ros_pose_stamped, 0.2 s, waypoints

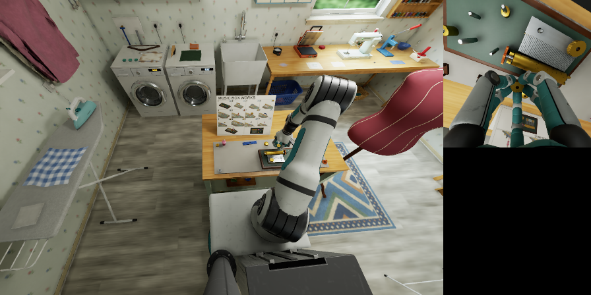R 526 -256 90, 0 0 -100, 54 84 0, 19, tips 0 -18 146, 17 -6 146, 10 14 146, -10 14 147, -17 -5 146. Base. Camera 3 194 941, 53 -5 -84, -9 -100 1
pose: {position: {x: 0.5262, y: -0.2560, z: 0.0899}, orientation: {x: 0.283, y: 0.959, z: -0.002, w: 0.002}}
gripper: {position: 0.0189}
thumb: {thumb_x: 0.0000, thumb_y: -0.0177, thumb_z: 0.1459}
index: {index_x: 0.0171, index_y: -0.0062, index_z: 0.1459}
middle: {middle_x: 0.0104, middle_y: 0.0143, middle_z: 0.1464}
ring: {ring_x: -0.0097, ring_y: 0.0140, ring_z: 0.1465}
little: {little_x: -0.0167, little_y: -0.0054, little_z: 0.1459}
base: {forward: 0.0000, left: 0.0000, turn_left: 0.000}

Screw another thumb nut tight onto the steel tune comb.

pose: {position: {x: 0.4662, y: -0.2551, z: 0.0976}, orientation: {x: -0.111, y: 0.994, z: -0.002, w: -0.002}}
gripper: {position: 0.0042}
thumb: {thumb_x: 0.0000, thumb_y: -0.0080, thumb_z: 0.1407}
index: {index_x: 0.0037, index_y: -0.0010, index_z: 0.1379}
middle: {middle_x: 0.0020, middle_y: 0.0018, middle_z: 0.1381}
ring: {ring_x: -0.0005, ring_y: 0.0013, ring_z: 0.1381}
little: {little_x: -0.0040, little_y: -0.0013, little_z: 0.1382}
base: {forward: 0.0000, left: 0.0002, turn_left: 0.000}
